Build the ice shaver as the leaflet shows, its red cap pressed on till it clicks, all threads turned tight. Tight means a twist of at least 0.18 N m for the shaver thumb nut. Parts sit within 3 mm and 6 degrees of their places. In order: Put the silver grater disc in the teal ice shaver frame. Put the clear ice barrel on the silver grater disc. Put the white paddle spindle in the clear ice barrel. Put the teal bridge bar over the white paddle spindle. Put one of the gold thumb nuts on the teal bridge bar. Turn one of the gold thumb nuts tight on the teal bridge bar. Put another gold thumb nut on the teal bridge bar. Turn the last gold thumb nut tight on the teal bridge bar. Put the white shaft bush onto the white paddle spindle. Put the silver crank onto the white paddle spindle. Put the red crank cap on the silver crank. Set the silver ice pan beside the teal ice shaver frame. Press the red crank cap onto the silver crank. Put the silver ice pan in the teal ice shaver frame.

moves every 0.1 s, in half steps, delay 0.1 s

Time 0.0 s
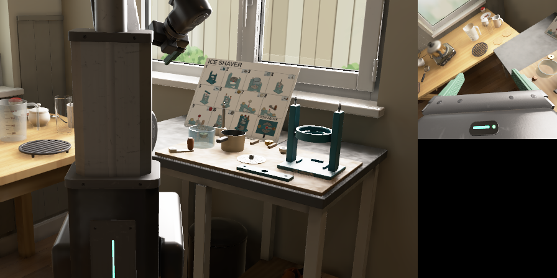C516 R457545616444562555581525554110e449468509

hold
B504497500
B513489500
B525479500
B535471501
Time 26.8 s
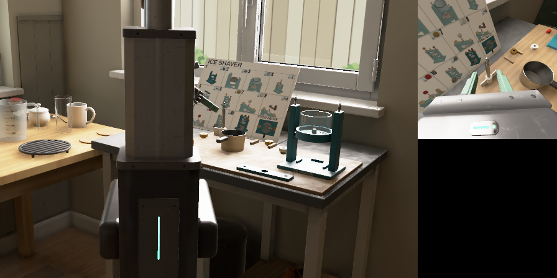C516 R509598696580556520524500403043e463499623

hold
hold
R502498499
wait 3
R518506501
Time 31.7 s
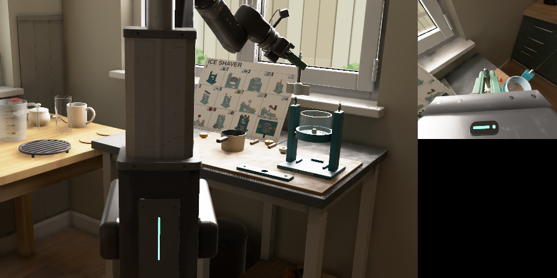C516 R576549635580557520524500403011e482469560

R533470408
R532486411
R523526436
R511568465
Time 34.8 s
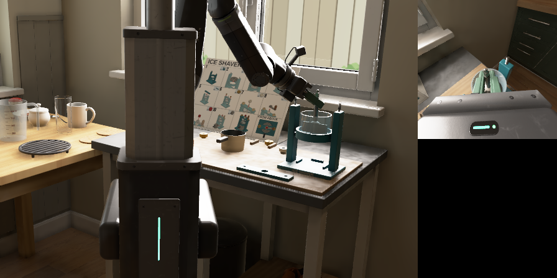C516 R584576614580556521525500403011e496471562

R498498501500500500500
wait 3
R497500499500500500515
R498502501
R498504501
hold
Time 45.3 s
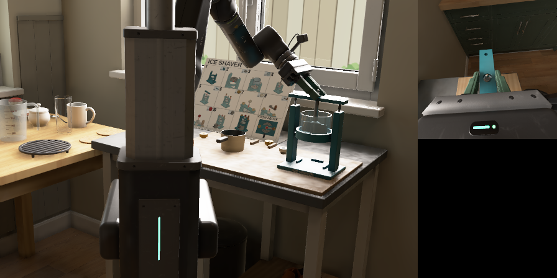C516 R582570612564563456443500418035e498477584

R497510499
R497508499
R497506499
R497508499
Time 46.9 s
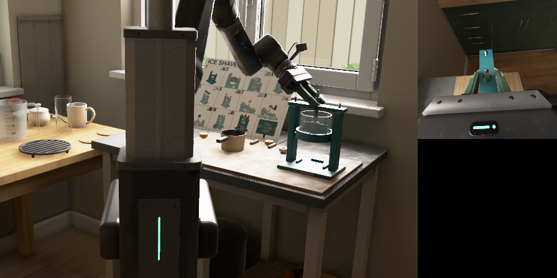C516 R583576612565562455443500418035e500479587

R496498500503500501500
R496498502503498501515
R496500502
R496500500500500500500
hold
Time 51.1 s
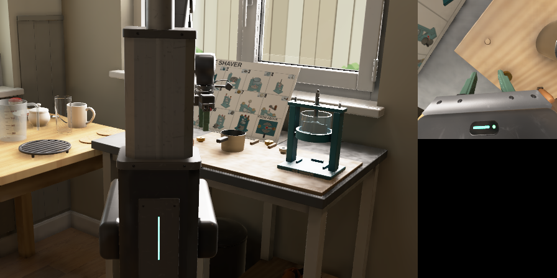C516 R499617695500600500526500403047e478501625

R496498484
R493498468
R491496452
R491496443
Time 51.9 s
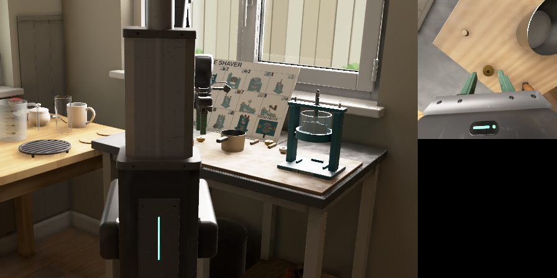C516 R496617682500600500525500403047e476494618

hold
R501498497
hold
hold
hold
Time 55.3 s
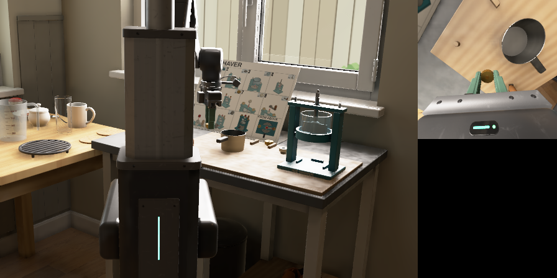C516 R508607672500600500525500403027e482486607

R570446439500502500500
R570444439
R570444439
R570444439
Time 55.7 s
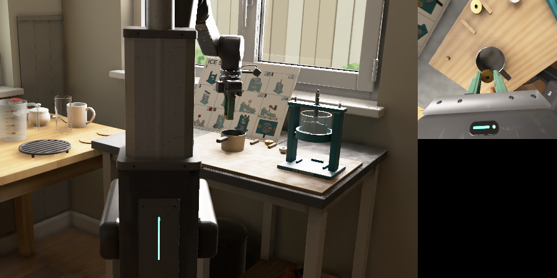C516 R521597661500600500525501403027e487481597

R571446436
R571446436
R570444439
R570444439
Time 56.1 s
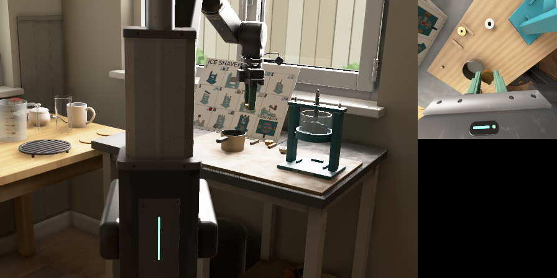C516 R539584646500600501525501403027e491475583

R570446439500502500500
R570446439
R570444439
R570446439
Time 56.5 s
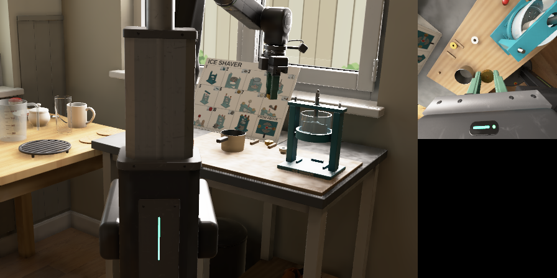C516 R554573633499600501524501403027e494473575

R567454442
R546484459
R523514477
R507520491
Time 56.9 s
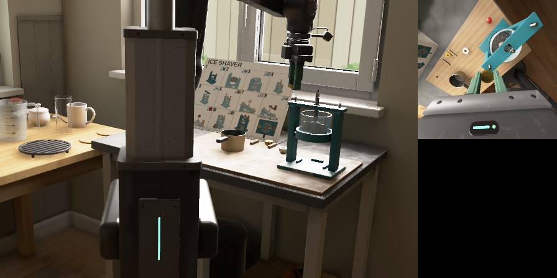C516 R566567623499600501524501403027e497474573

hold
hold
hold
hold
hold
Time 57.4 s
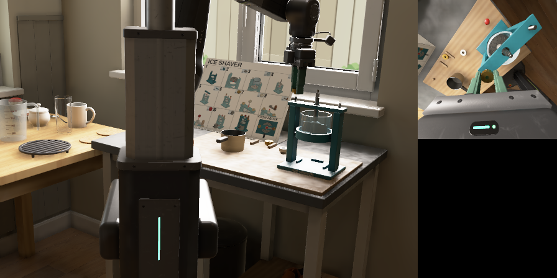C516 R567569622500600500524500403027e497474573

R496500502
hold
hold
R497498499
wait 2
R497502499
R497504499499500498500
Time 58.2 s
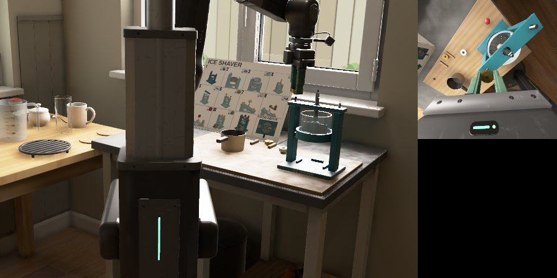C516 R567569623500600500524500403027e497474573

R497506499
R497508499
R499510498
R500510500
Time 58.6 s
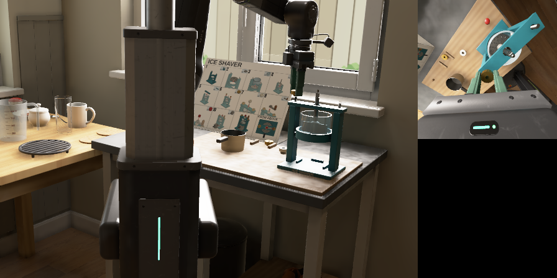C516 R567571623500600500524500403027e498474574

R497510499
R497510499
R497508499
hold
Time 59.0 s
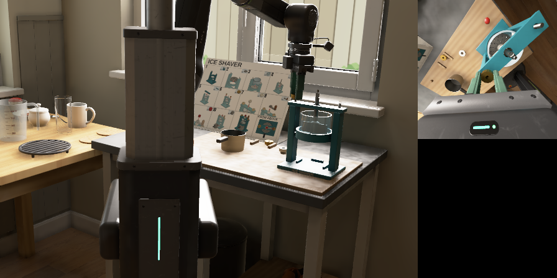C516 R567573622500600500524500403027e498474574

hold
R498502501500512500500
R498502501500548500500
R498502501500580500500
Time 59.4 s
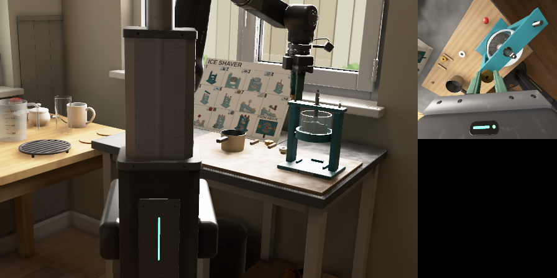C516 R567573622500600500509500400027e498474574

R498502501500594500500
R498502501500598500500
R498502501500598500500
R498504501500598500500
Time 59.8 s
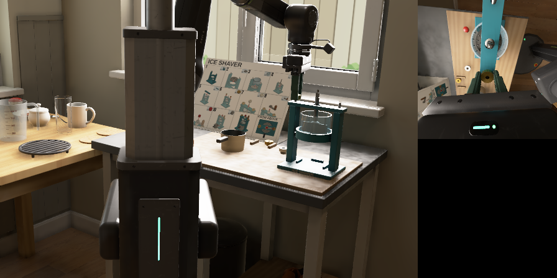C516 R567573622500600500443500418027e498474574

R498504501500598500500
R498504501500596500500
R498504501500596500500
R498504501500598500500
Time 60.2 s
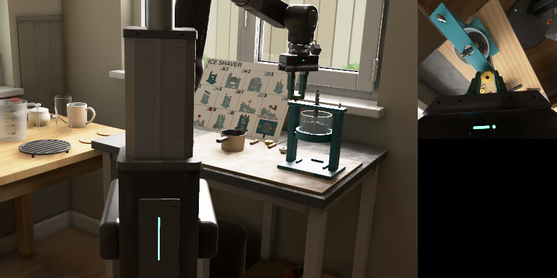C516 R567573622500600500403500475027e498474574

R498504501500598500500
R498504501500598500500
R501504502500598500500
R501506502500596500500
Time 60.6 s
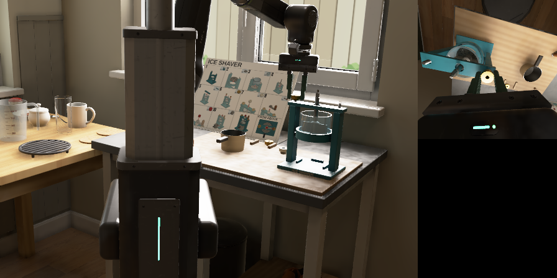C516 R567573622500600500411500545027e498474574

R501504502500596500500
R500504500500598500500
R500504500500598500500
R500504500500598500500
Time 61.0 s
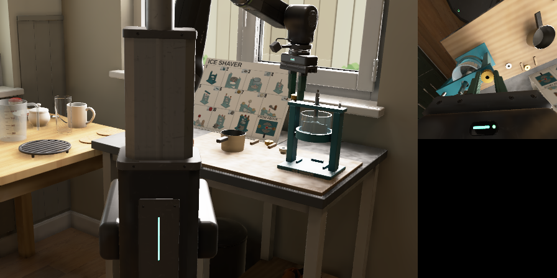C516 R567573622500600500462500592027e498474574

R500504500500598500500
R500504500500596500500
R500504500500596500500
R500504500500598500500
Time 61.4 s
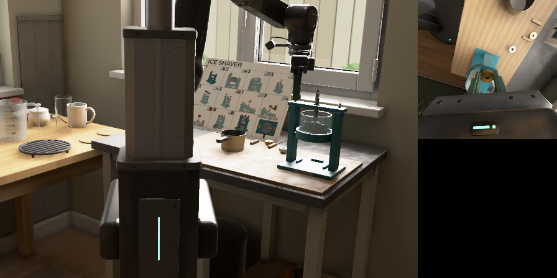C516 R567573622500600500531500595027e499474574

R500502500500598500500
R500502500499598498500
R500502500499598498500
R500502500500596500500
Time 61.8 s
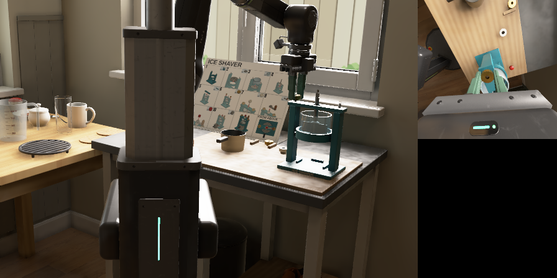C516 R567573622500600500581500559027e498474574

R500500500500596500500
R500500500500598500500
R500500500500598500500
R500500500500598500500
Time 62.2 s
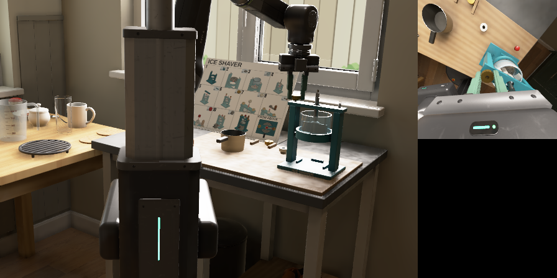C516 R567574622500600500599500483027e499474574

R500500500500580500500
R500500500500542500500
hold
hold
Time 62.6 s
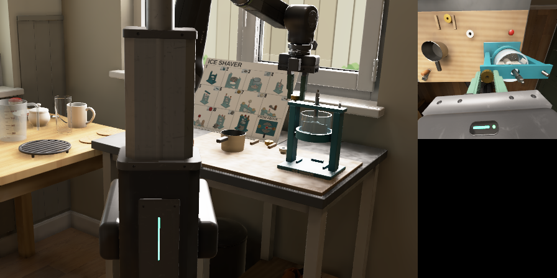C516 R567574622500600500586500449027e499474574

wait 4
R500500500500500500510
hold
hold
R500500500500494500500
R497500499500456500500
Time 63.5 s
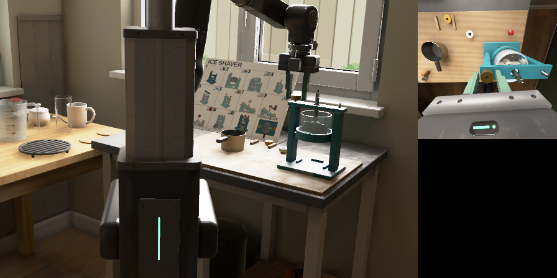C516 R567574623500600500587500451037e499475575

R497498499500414500500
R497498499500394500500
R497498499500392500500
R497498499500392500500
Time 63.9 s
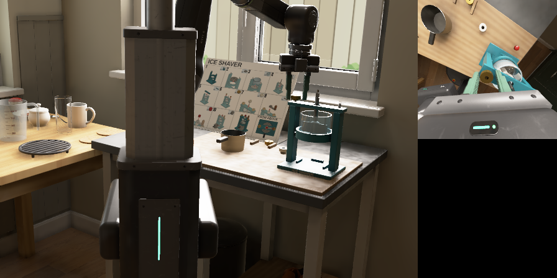C516 R567574623500600500598500519037e499475575

R497498499500390500500
R497500499500390500500
R497500499500390500500
R497498499501390502500
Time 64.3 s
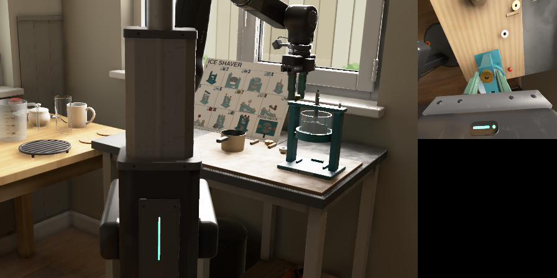C516 R567574623500600500554500584037e498474575

R497498499501392502500
R499500498500392500500
R497500499500390500500
R497498499500390500500
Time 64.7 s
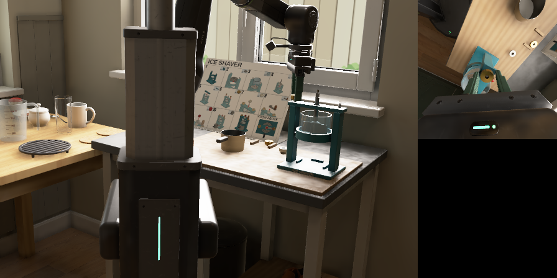C516 R567574623500600500476500597037e499474575

R497498499502392499500
R497498499502392499500
R497498499500390500500
R499498498500390500500
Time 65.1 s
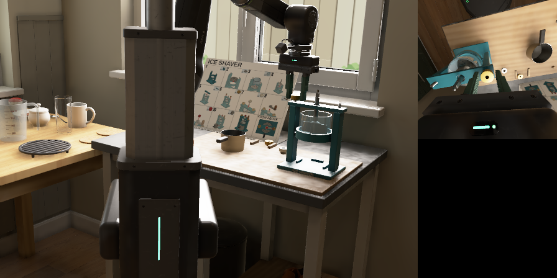C516 R567574623500600500413500549037e498474574

R499500498500390500500
R497500499500390500500
R497498499500392500500
R497498499500392500500
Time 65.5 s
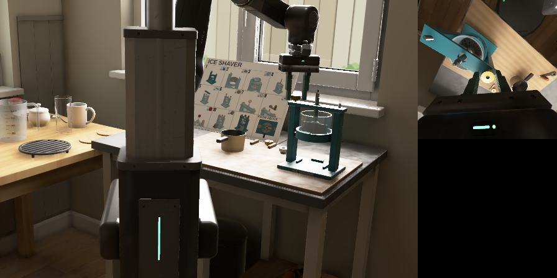C516 R567574622499600500404499471037e499475575

R497498499500390500500
R498500501500390500500
R500498500502392499500
R499498498502392499500
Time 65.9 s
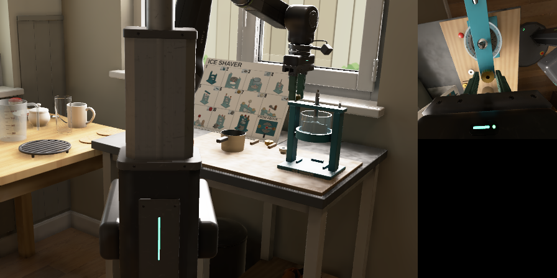C516 R567574623500600500456500410037e499475575

R497498497500390500500
R497500499500390500500
R498500501500398500463
R499498498500436500500
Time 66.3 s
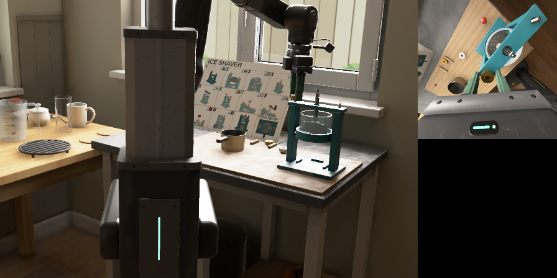C516 R567574623500600500524500403037e499475575

R497498499
hold
R497500499502500499500
hold
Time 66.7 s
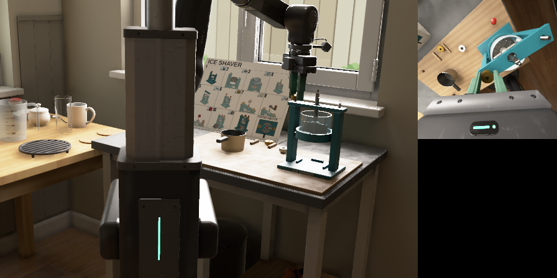C516 R567574622500600500542500409027e499474575

R497500499500500500500
hold
hold
R497500499500546500500
R497500499500590500500
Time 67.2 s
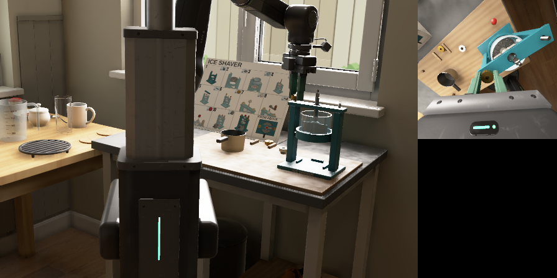C516 R567574622500600500530500405027e499474575

R497500499500608500500
R498500501500608500500
R498498501500608500500
R498498501500610500500
